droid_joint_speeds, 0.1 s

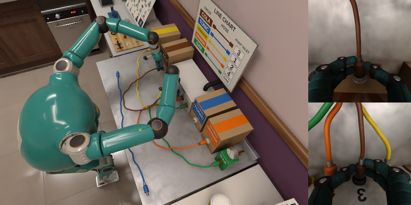R joints 116 37 -68 71 86 -85 -37, 624 2 57, 18 14 -97, -13 98 12, 13, tips 0 -15 144, 12 15 145, -12 16 146. L joints 130 67 -101 84 107 -71 -54, 622 226 58, 16 -6 -98, 9 99 -5, 14, tips 0 16 144, 12 -14 146, -12 -16 146. Torso joints 373. Base. Camera 263 -603 995, 20 51 -83, 93 -36 0

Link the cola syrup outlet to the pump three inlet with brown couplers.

[0.01, -0.05, 0.00, -0.14, 0.00, 0.01, -0.09, 1.00, 0.000, 0.025, -0.015, 0.000, -0.020, -0.010, 0.000, -0.016, -0.015, -0.03, -0.06, 0.01, -0.11, 0.02, -0.01, -0.06, 1.00, 0.000, -0.030, -0.025, 0.000, 0.010, -0.010, 0.000, 0.010, -0.010, 0.000, 0.000, 0.000, 0.00]
